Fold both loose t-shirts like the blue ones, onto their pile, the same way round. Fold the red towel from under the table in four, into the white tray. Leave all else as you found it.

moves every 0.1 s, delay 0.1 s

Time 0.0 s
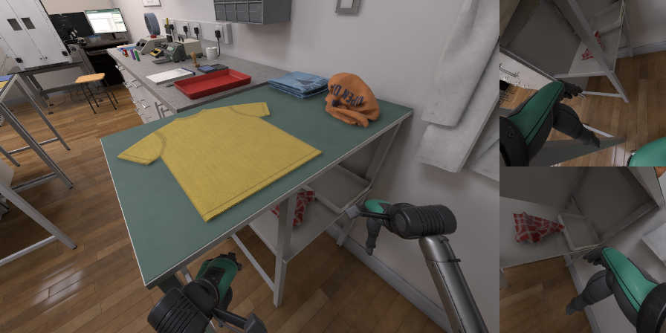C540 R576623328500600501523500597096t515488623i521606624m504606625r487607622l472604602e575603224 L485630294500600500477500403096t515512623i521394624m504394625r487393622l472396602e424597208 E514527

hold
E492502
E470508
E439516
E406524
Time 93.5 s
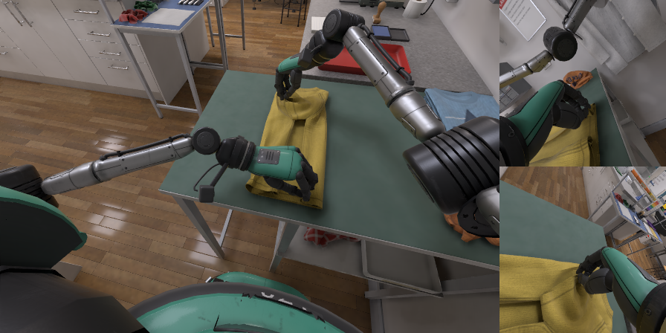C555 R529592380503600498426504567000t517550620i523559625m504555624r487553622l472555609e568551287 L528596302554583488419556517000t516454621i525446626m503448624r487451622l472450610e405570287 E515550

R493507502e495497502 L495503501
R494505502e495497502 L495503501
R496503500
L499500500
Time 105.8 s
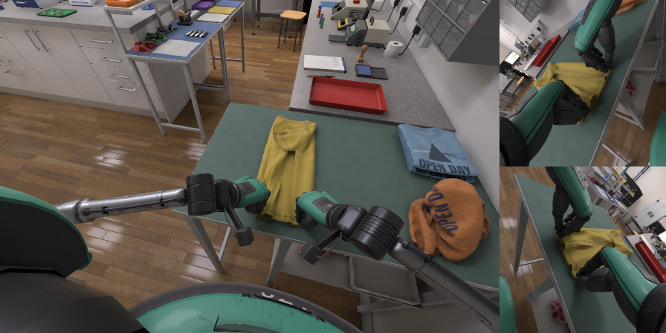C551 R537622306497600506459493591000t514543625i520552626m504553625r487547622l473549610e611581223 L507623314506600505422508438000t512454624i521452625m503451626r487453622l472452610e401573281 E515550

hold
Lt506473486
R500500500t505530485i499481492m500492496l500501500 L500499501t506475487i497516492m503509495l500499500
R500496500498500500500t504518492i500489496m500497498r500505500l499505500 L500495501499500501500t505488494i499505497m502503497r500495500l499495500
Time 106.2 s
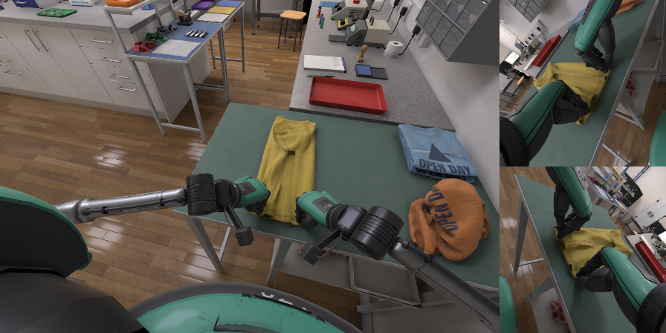C551 R537622306497600506459493591000t514543625i520552626m504553625r487547622l473549610e611581223 L507623314506600505422508438000t512451623i522452625m502451626r487453622l472451610e401573281 E515550

R500492501498500499500t502500498i500503500m500504500r500510501l499509500 L500491500499500502500t503506500i500493501m501494500r500493500l499491500
R500490502498500499500t501491500i500508500m501506500r500508500l499512500 L501489500499500502500t502515501i500490501m500492500r500491500l500491500
R500490501498500499500t502495500i500503499m500501500l500504500 L501489500498500502500t502510502i499498500m501497500r500496500l501497500
R500491501498500499500t502490500i500507498m500505500r500506499l501506500 L501491501t502512502i500494500m500494500r500493500l501494500
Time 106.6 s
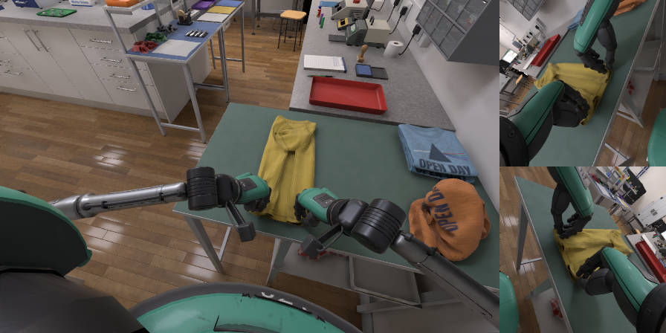C551 R537619306498600503459496591003t514539624i521556626m504557625r487555622l472559610e611581225 L507619314504600503422505438000t514458623i522444626m503445625r487445622l472443609e402573283 E515550

R500493501498500499500t500489500i500510499m500509500r500511500l500507500 L501493501499500502500t500511501i499491500m501490500r500490500l500491500
R500494501498500499500t500485500i500515500m500512500r500515500l500513500 L500494501499500502500t500515500i499484500m501489499r500485500l500486500
R500495501498500499500t500486500i500514501m500513500l501511500 L500495501499500501500t500516500i499484500m501485500r501489500l500485500
Rm500510500r500510500l501510500 L500497500499500501500m500488500r500490500
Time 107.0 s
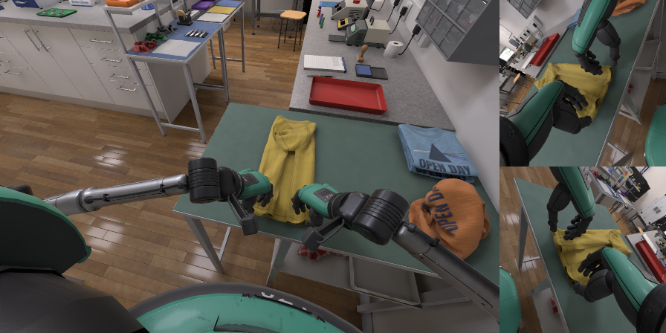C551 R537616306500600500459500591027t515525624i521569625m504567625r487568622l472569610e611581227 L507616314501600501422502438024t515473625i521432626m504435625r487432622l472431610e403573285 E515550

Rt500495500l500507499 Lr500494500l500494500
Rm500503500 Lm500497500
Rl500502500
hold
hold
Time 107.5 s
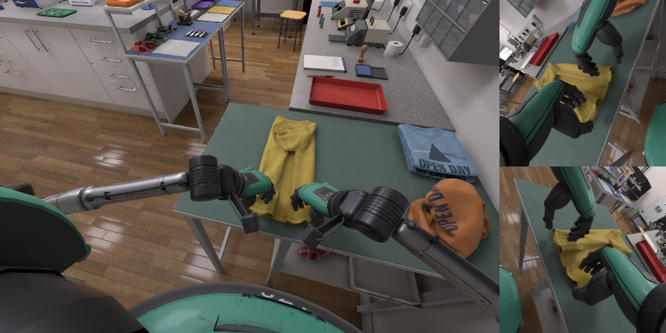C551 R537616306500600500459500591042t515518624i521575625m504575625r487576622l472578609e610581228 L507616314500600500422501438042t515481625i521425626m504424625r487425622l472423610e404573285 E515550

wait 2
R500508499 L500509500
R500516499501500500500 L500517500501500499500
R500515500 L500515500
R500509500 L500509500
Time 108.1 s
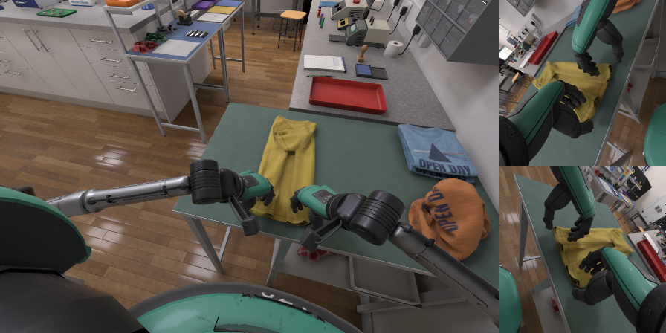C551 R537620306500600500459500591042t515518624i521575625m504575625r487576622l473578609e610582226 L507621314501600501422501438042t515481625i521425626m504424625r487425622l472423610e403574284 E515550

R500506500 L500507500
R500506500 L500507500
hold
Ri500501500
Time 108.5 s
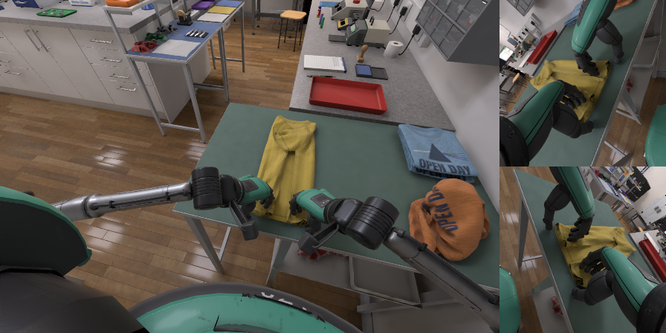C551 R537622306500600501459499591041t515518624i521574625m504575625r487576622l473578609e610582226 L507623314501600501422502438042t515481625i521425626m504425625r487425622l472423610e404575283 E515550

hold
Ri500502500m500501501
Rt500502500i500499500m500499500r500498500l500499500 Lt500498500i500502500m500502501r500502500l500501500
Rt500504500m500500501r500494500l500494500 Lt500495499m500500501r500506500l500505500
Rt500502500m500498500r500498500l500499500 L500502500t500498500m500501500r500502500l500500499
R500503500499500500500t500504500i500498500m500499500r500496500l500495500 Lm500501500l500500499
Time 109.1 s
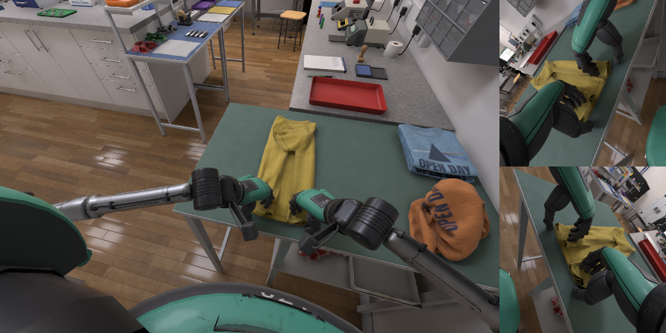C551 R537622306500600501459499591039t515520624i521574625m504574625r487574622l473576609e610582226 L507623314502600502422503438039t515480624i521426625m504426625r487427622l472424610e404575283 E515550

Rt500509499i500495500m500497500r500497500 Lm500501500
Rt500501500i500500501m500500501r500499500l500498500 Li500502500m500501500
Rt500504499i500497500m500498500r500497500l500497500 Lt500498500i500503500m500503500r500502500l500502500
Rt500498501i500499500m500501500r500501500l500500499 Lt500496500i500502500m500501500r500505500l500505500
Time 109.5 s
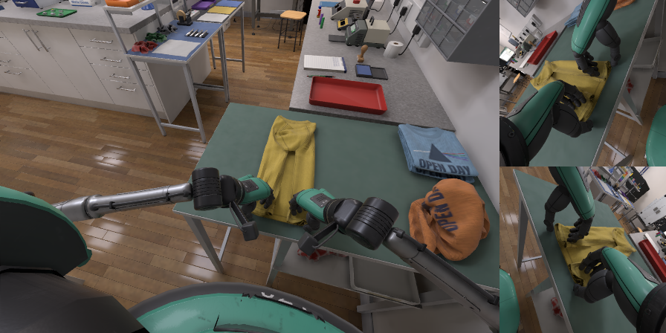C551 R537622307499600501459498591032t515525624i521572625m504573625r487570622l472572610e610582226 L508623314502600502422503438038t515479625i521426625m504426625r487427622l472424609e404575283 E515550

R501503499t500503500i500497500m500499500r500498500l500498500 L500503500t501491498i500505499m500502499l500505501
Rt500497501i500498500m500498500r500502500l500503500 Lt500499500i500502500m500501500r500501500l501502500
Lt500496499i500504499m500502500r500502500l501503500
Rt500499500i500496499r500499500l500499500 Lt500495499i500505499m500502500
Rt500502499i500498499m501500500r500496500l500496500 Lt501487497i500509499m500504500l500502500
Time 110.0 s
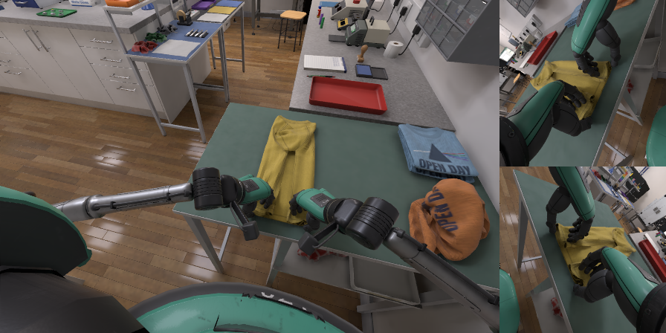C551 R537622307499600501459498591033t515524624i521572626m504572625r487570622l472573609e610582226 L508623314502600502422503438031t515474624i521428625m504428625r487431622l473430609e404575283 E515550

R501503500t500508499i500496500m500499500 L499502500t501486496i500509498m500505499r500502500
Rt500499500i500499500r500499500l500499500 L499502500499500501500m500505499l500502500
Rt500504499i500497500l500499500 Lt500497500i500504500m500504500r500503500l500503500
Rt501511497i499493498m500496499r500499500l500499500 Lt499504502i500501501
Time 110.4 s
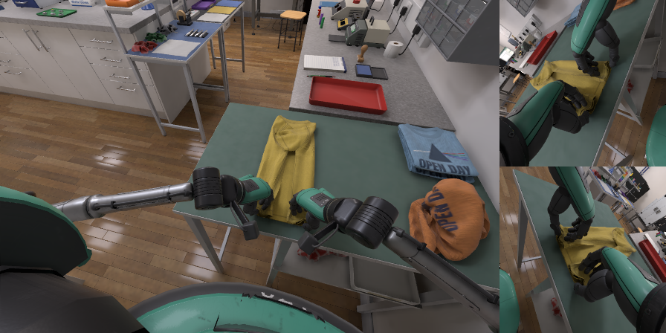C551 R537622307499600501459498591028t515528624i521571625m504571625r487567622l472569609e610582226 L508623315502600502422502438011t516460620i521436623m504432624r487434622l473432609e404575283 E515550

Rt502518495i499490498m500494499 Lt499504502r500503500l500502500
Rt502520493i499487497m500493498l500499500 Lt500502501i500502500m500503500r500503500l500503500
R500502499t501517494i500488497m500494499r500498500l500498500 Lt500499500r500503500
Rm500495499r500497500l500497500 L500502500t500496499i500504499m500504499l500502500
